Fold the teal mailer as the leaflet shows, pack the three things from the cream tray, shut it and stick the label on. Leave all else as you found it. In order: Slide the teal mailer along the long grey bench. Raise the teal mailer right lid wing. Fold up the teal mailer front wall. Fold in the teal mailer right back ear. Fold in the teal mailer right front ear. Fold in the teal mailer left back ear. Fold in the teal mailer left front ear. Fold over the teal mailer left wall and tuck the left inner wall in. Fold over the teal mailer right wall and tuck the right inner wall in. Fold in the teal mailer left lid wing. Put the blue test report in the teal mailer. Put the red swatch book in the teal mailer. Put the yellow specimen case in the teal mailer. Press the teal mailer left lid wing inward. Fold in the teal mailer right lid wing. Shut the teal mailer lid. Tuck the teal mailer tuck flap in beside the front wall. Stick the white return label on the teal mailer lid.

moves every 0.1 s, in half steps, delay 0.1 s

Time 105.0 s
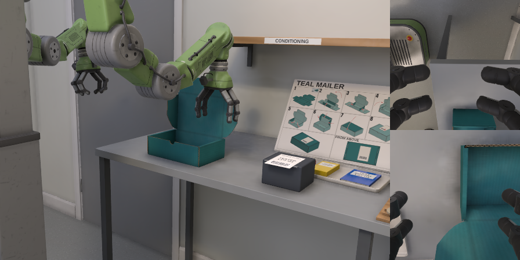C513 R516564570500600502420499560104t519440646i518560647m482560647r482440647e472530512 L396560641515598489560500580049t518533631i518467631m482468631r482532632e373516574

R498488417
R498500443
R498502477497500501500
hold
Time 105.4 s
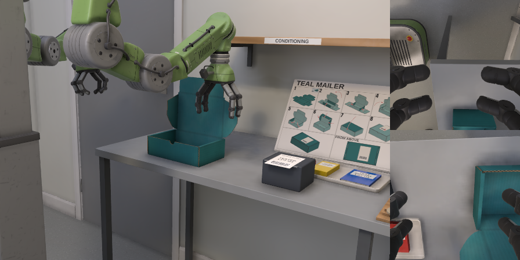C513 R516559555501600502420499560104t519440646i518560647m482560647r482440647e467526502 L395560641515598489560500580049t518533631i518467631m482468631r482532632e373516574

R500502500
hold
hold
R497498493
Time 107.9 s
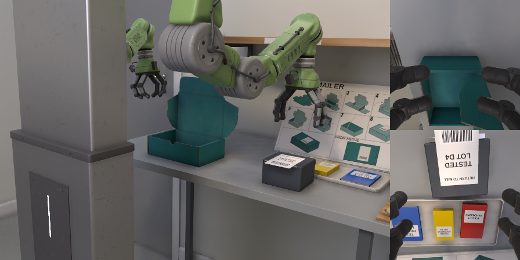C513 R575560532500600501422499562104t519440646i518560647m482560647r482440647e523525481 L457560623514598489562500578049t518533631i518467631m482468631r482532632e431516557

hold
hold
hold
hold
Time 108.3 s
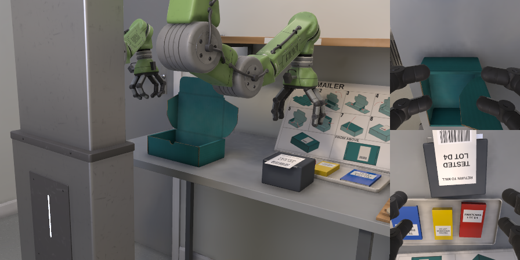C513 R573559533501600501422500562104t519440646i518560647m482560647r482440647e523525481 L455560623515598488562500578049t518533631i518467631m482468631r482532632e431516557

hold
hold
hold
hold
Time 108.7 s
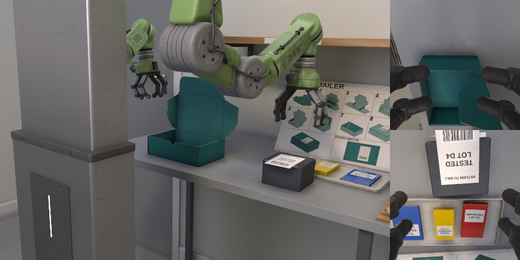C513 R575560532500600501422500562104t519440646i518560647m482560647r482440647e523525481 L457560623514598489562500578049t518533631i518467631m482468631r482532632e431516557

hold
R499504497 L499504497
R501518498e502518501 L501516498e501518503
R501534498e502534501 L501534498e501534503
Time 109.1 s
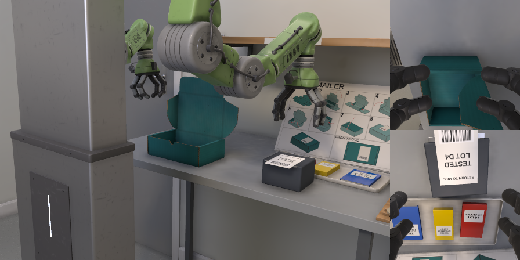C513 R574560533500600501422500562104t519440646i518560647m482560647r482440647e523526481 L456560623515598489562500578049t518533631i518467631m482468631r482532632e431516557

R499548497e502548501 L501548498e502546501
R499550497e502552501 L499550497e500548500
R499550497e502550501 L499548497e500550500
R498546499e502548501 L499544497e501548503
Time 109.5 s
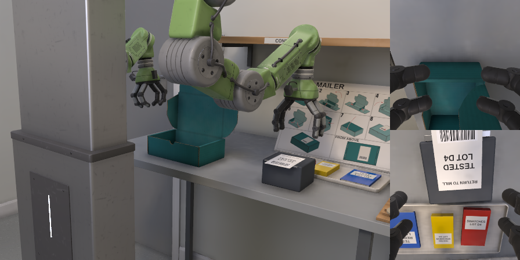C513 R574569533500600501422500562104t519440646i518560647m482560647r482440647e523534481 L456570623514598488562500578049t518533631i518467631m482468631r482532632e431525557

R499546497e502548501 L499546497e501548503
R499540497e502544501 L499540497e501544503
R499528497e502532501 L499528497e501534506
hold
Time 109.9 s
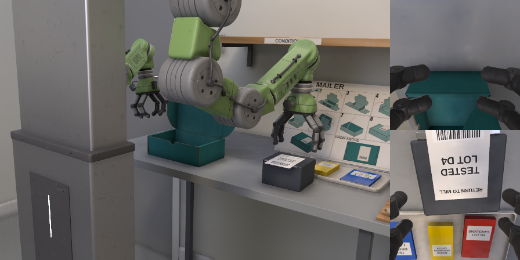C513 R574578532500600501422500562104t519440646i518560647m482560647r482440647e523544481 L456579623515598488562500578049t518533631i518467631m482468631r482532632e431534556

L498500499
hold
Re502502501 Le501502503
hold
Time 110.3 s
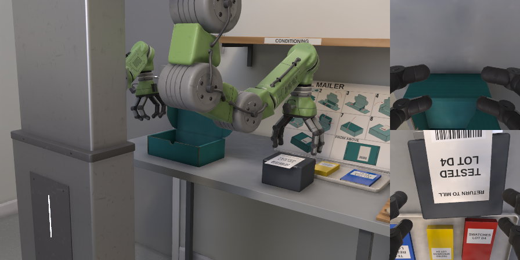C513 R574580532500600501422500562104t519440646i518560647m482560647r482440647e523546481 L456580623515598489562500578049t518533631i518467631m482468631r482532632e431536557

R513500499
R555500495
R595500492
R615500490500502500500
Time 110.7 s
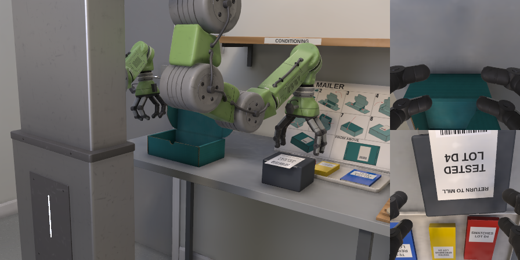C513 R578580532500600501422500562104t519440646i518560647m482560647r482440647e526545483 L456580623515598489562500578049t518533631i518467631m482468631r482532632e431537557

R618502489
R618500489
R616498488
R609496488501502498500
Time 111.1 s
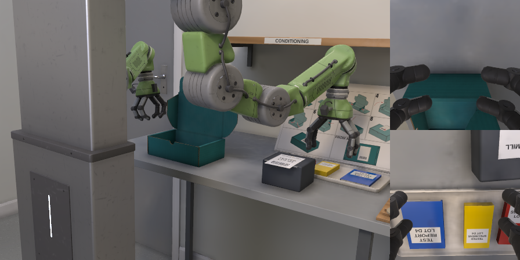C513 R602581531499600500422499563104t519440646i518560647m482560647r482440647e542542488 L456581623515598489562500578049t518533631i518467631m482468631r482532632e431537557

R592498489
R554498494
hold
R499498497
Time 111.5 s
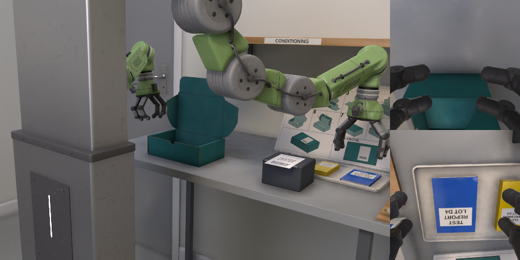C513 R620580529499600500423499564104t519440646i518560647m482560647r482440647e556536491 L456580623515598489562500578049t518533631i518467631m482468631r482532632e431537557

hold
hold
hold
R499500502
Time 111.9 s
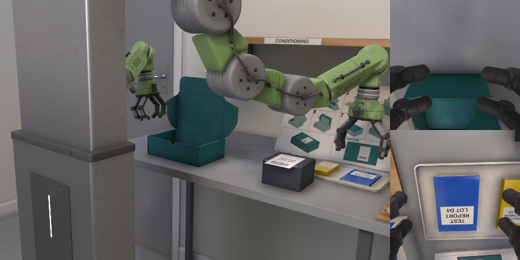C513 R620580529500600500423500564104t519440646i518560647m482560647r482440647e556536491 L456580623515598489562500578049t518533631i518467631m482468631r482532632e431537557

R499498502
hold
hold
hold
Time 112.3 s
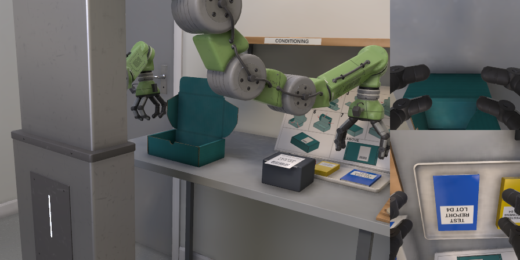C513 R621580529500600500423500564104t519440646i518560647m482560647r482440647e556536491 L456581623514598489562500578049t518533631i518467631m482468631r482532632e431537557

R513538517t500503500i500497500m500497500r500503500
R526578538t500507501i500495501m500495501r500505501
R528594541500498500500t500502500i500499500m500498500r500501500
R525582535t500502500i500497500m500497500r500502500
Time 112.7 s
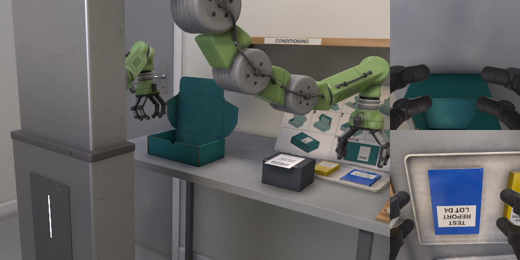C513 R624590534499600500423499563097t519444647i518557647m482557647r482442647e558536494 L456580623515598489562500578049t518533631i518467631m482468631r482532632e431537557

R513564520t500505501i500491501m500491501r500509501
R503548507t500511501i500483501m500483501r500517501
R496526500t500498500i500502500m500503500r500499500
R497508498i500508499m500508499r500493499
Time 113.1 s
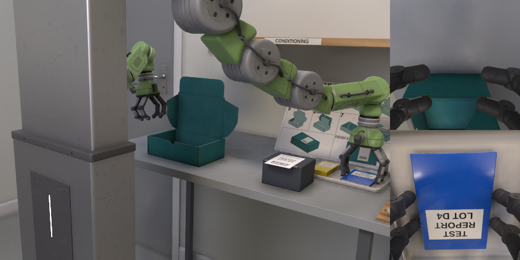C513 R627602538500600500422500563082t519450648i518548648m482548648r482450648e562534497 L456580623515598489562500578049t518533631i518467631m482468631r482532632e431537557

Rt500492499i500511499m500511499r500491499
Rt500497499i500509498m500505498r500493498
Rt500506499i500500499m500498499r500500499
Rt500510500i500496500m500496500r500504500
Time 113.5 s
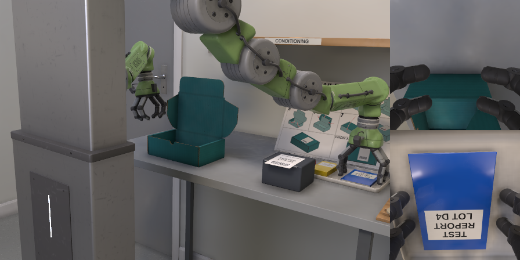C513 R627603538500600500422500563099t519443647i518558646m482558646r482443646e561534497 L456581623515598489562500578049t518533631i518467631m482468631r482532632e431537557

Rt500508500i500494500m500494500r500507500
Rt500503501i500493501m500493501r500507501
R497506498t500500501i500494500r500507500
Rt500499500i500494500m500494500r500506500
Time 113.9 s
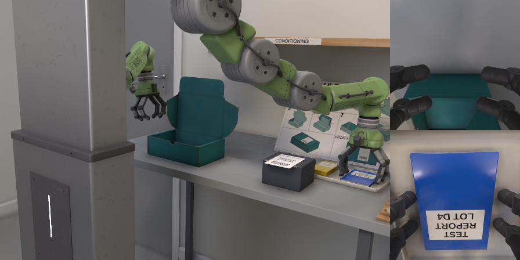C513 R627603538500600500422500563088t519450647i518554646m482553646r482447646e561534497 L456580623515598489562500578049t518533631i518467631m482468631r482532632e431537557

Rt500500499i500494500r500506500
Rt500502499i500494500m500495500r500506500
Rt500503500i500494500m500494500r500507499
Rt500503501i500494501m500499501r500502501
Rt500501501i500495501m500495501r500504501
Rt500505500i500488500m500488500r500511501
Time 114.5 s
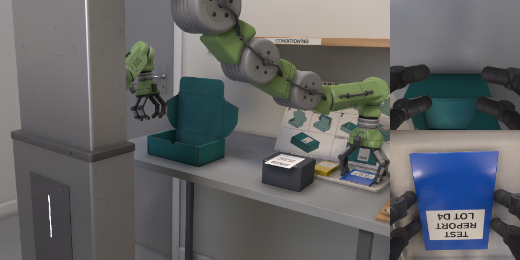C513 R627603538500600501422500563082t519451647i518550646m482550646r482452646e562534497 L456581623515598489562500578049t518533631i518467631m482468631r482532632e431537557

Rt500510499i500481499m500481499r500518499
Rt500512499i500480499m500480499r500521499
hold
hold
R496508495
hold
hold
R496510495
hold
hold
R496512495
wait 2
R496504495
